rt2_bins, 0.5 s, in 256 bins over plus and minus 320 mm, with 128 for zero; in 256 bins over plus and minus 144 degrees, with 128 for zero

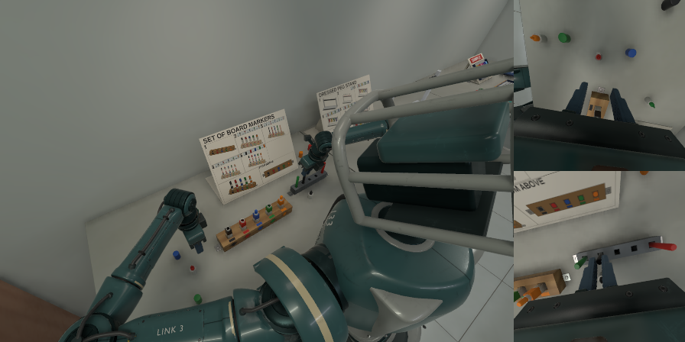R 457 -227 101, 26 1 -97, 2 -100 -1, 10. L 380 301 141, -1 0 -100, 100 2 -1, 42. Base. Camera -17 331 811, 59 -38 -71, -54 -84 0

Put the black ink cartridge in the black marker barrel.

0 126 130 145 128 128 128 238 128 143 130 128 128 134 157 128 128 128
